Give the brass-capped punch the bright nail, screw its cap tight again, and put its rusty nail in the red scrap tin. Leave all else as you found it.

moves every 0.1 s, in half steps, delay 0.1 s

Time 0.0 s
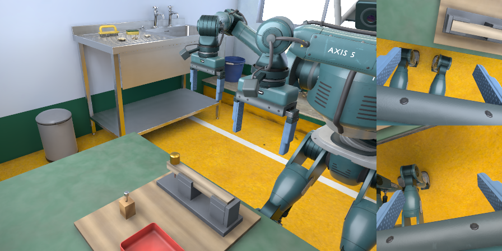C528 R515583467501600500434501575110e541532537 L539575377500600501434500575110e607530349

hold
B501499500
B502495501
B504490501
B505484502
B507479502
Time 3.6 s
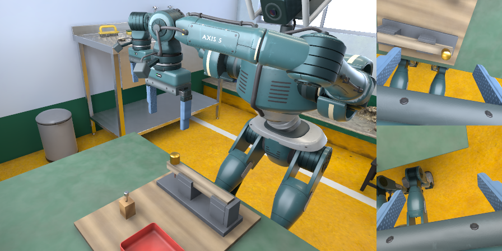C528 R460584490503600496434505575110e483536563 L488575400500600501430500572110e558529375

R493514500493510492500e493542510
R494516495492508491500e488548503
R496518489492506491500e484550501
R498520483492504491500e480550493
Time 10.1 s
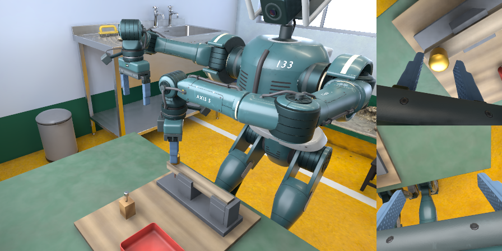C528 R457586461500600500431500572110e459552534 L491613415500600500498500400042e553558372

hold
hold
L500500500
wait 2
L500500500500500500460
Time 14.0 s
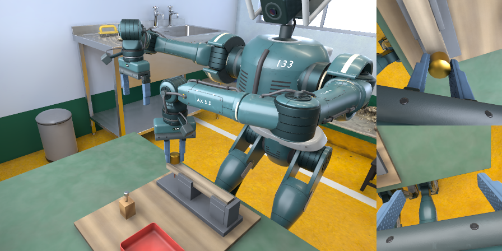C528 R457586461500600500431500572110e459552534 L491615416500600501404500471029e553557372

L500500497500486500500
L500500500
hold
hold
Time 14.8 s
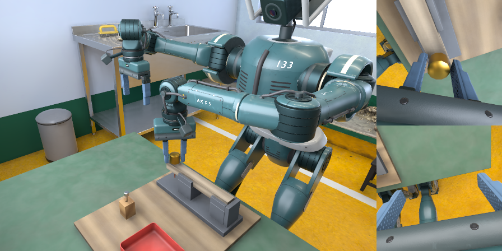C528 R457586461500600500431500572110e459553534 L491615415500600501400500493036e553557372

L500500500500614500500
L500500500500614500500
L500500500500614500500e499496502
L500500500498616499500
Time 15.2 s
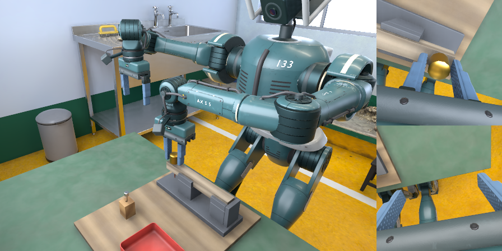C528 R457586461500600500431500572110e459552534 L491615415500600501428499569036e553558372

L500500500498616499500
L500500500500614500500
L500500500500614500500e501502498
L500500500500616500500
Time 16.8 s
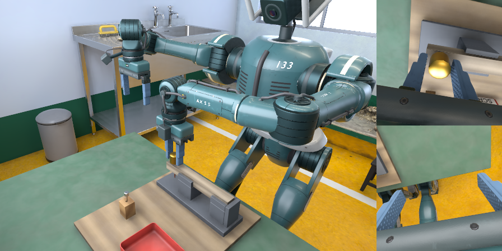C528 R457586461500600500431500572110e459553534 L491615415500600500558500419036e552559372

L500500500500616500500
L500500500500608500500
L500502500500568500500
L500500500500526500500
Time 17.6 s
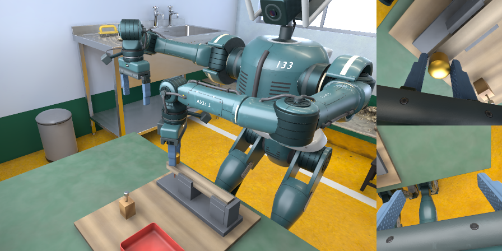C528 R457586461500600500431500572110e459553534 L491615415500600500479500402030e553559372

hold
L500500500500492500500
L500500500500454500500
L500500500500412500500e500496500
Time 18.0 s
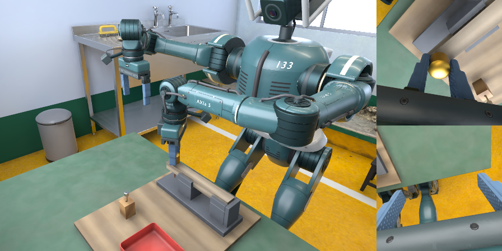C528 R457586461500600500431500572110e459553534 L491615415500600500484500401029e553559372

L500500500500388500500
L500500500500384500500
L500500500502384501500e500494500
L500500500502386501500
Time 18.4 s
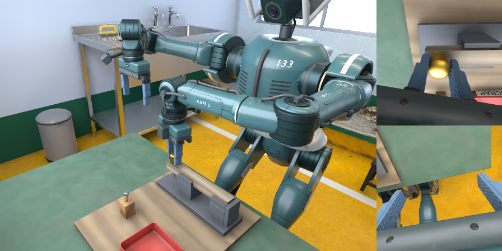C528 R457586461500600500431500572110e459552534 L491615415500600500559500419029e553559372

L500500500500386500500
L500500500500386500500
L500500500499384502500
L500500500499386502500e500494500
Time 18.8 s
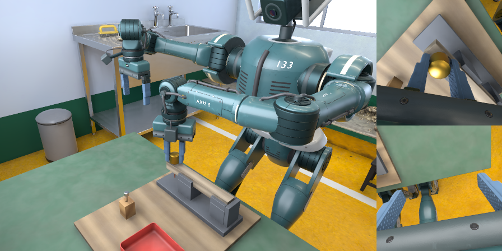C528 R457586461500600500431500572110e459553534 L492615415501600500599499489029e553559372

L500500500502386501500
L497500500502384501500
L497500500500386500500e499498502
L498500499499386502500
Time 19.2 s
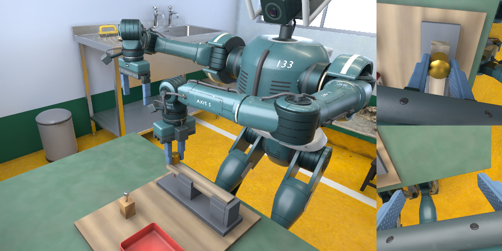C528 R457586461500600500431500572110e459552534 L492615415501600501575499566029e553558372

L498500499499384502500
L498500499499384502500e499492502
L498500499499384502500
L498500499499386502500
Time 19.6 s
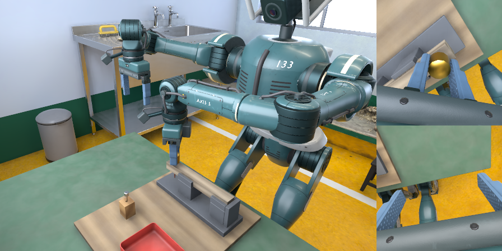C528 R457586462500600500431500572110e459553534 L492615415500600500502500600029e553558372

R498500499 L498500499499384502500
L498500499499384502500e500498500
L498500499499386502500
L498500499500386500500e499492502
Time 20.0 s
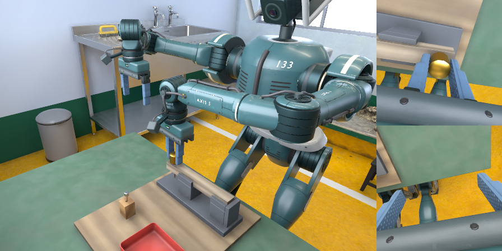C528 R457586461500600500431500572110e459553534 L492615415500600500427500568029e553558372

L500500497500386500500
L500500497499384502500
L500500497499386502500
L500500497500392500510e499490502
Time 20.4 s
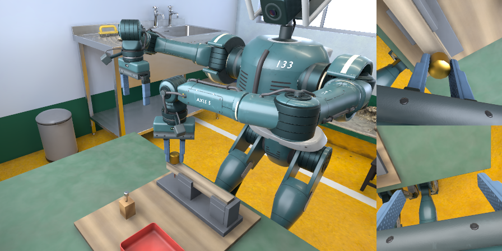C528 R457586461500600500431500572110e459553534 L491615415500600500400500492029e553557372

L500500497500430500507
L500500500
hold
hold
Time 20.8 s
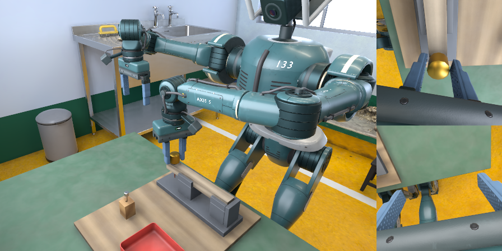C528 R457586461500600500431500572110e459553534 L491615415500600500412500453036e553555372

hold
L500500500500546500500
L500500500500592500500
L500500500500614500500
L500500500500614500500
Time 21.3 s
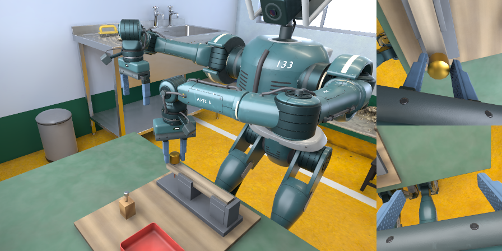C528 R457586461500600500431500572110e459553534 L491615415500600500401500483036e553556372

L500500500500614500500e500498500
L500500500500614500500
L500500500500616500500
L500500500500614500500
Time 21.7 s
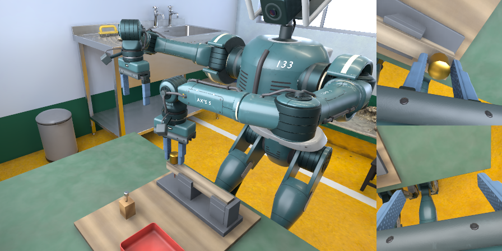C528 R457586461500600500431500572110e459553534 L491615415500600500421500561036e553557372

L500500500498614499500e499500502
L500500500498614499500
L500500500500616500500
L500500500500614500500e500498500
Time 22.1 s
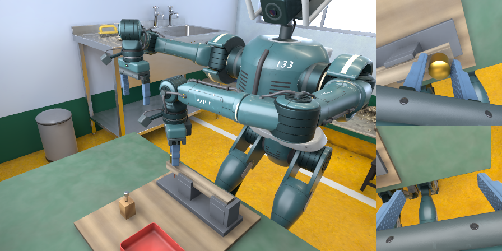C528 R457586461500600500431500572110e459552534 L491615415500600500492500600036e553558372

L500500500500614500500
L499500502500614500500
L500500500500614500500
L500500500500616500500e500500500
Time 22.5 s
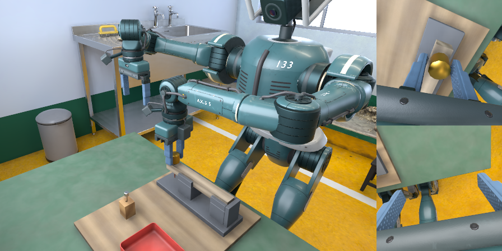C528 R457586461500600500431500572110e459553534 L491615415500600501568500573036e553558372

L500500500498616499500
L500500500498614499500
L500500500500614500500
L500500500500614500500e500500500
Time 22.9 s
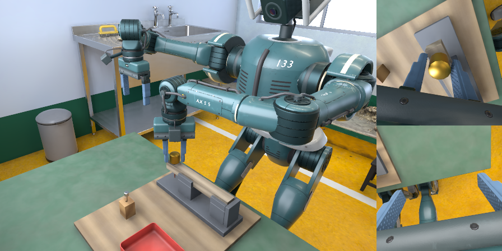C528 R457586461500600500431500572110e459552534 L491615415501600500600499498036e552559372

L500500500500614500500
L500500500500614500500
Re500502500 L500500500500616500500e501498498
L500500500500614500500
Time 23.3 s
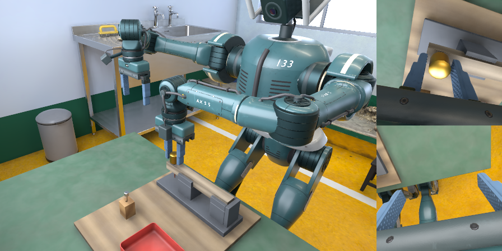C528 R457586461500600500431500572110e459552534 L491615415500600500566500425036e553559372

L500500500500614500500
L500500500500608500500
L500500500500570500500e499494502
hold
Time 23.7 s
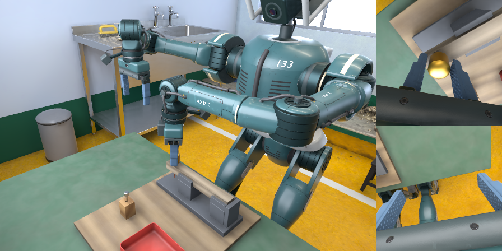C528 R457586461500600500431500572110e459552534 L491615415500600500491500400036e553560372

hold
L500498500500500500464
hold
hold
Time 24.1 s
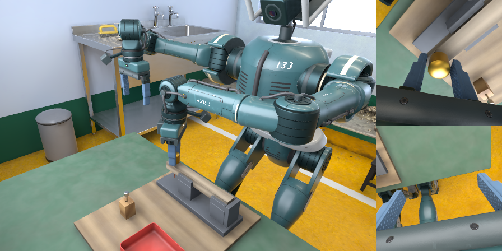C528 R457586461500600500431500572110e459553534 L491615415500600500479500402034e553558372

hold
L500500500500492500500
L500500500500452500500
L500500500500412500500
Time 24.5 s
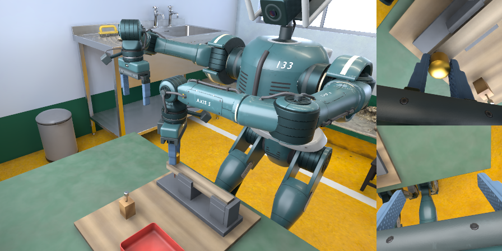C528 R457586461500600500431500572110e459553534 L491615415500600500481500402029e553558372

L500500500500390500500
L500500500500386500500e500500500
L500500500502384501500
L500500500502384501500e501496498
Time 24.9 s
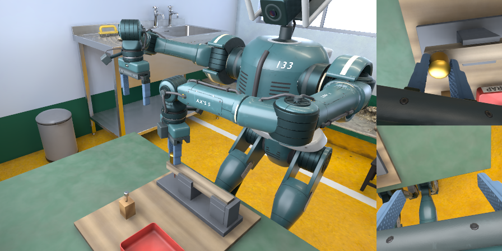C528 R457586461500600500431500572110e459553534 L491614415500600500550500413029e552559372

L500500500500386500500
L500500500502386501500
L500500500500386503500e501496498
L500500500499386502500
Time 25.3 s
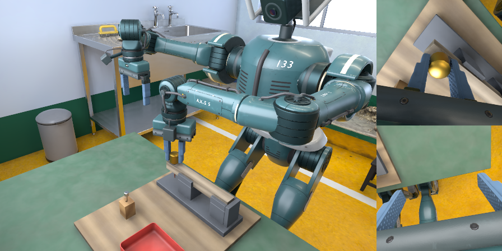C528 R457586461500600500431500572110e459552534 L492614415501600500598500479029e553559372

L500500500500384500500
L498500499500384500500
L498500499500386500500e499492502
L498500499499384502500
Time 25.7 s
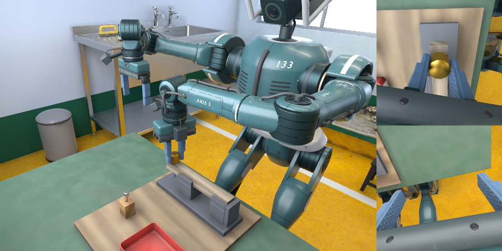C528 R457586461500600500431500572110e459553534 L492614415501600501582499558029e553559372

L498500499499384502500
L498500499499386502500
L498500499499386502500
R500500500 L498500499499384502500e500496500
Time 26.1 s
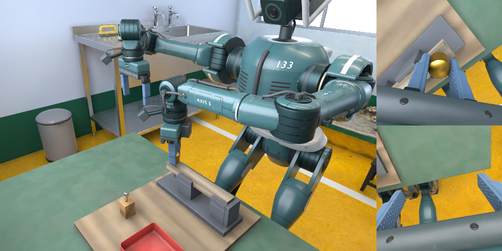C528 R457586461500600500431500572110e459553534 L492614415500600501512499599029e553558372

L498500499500386500500
L498500499500386500500e499490502
L498500499499384502500
L500500497499384502500
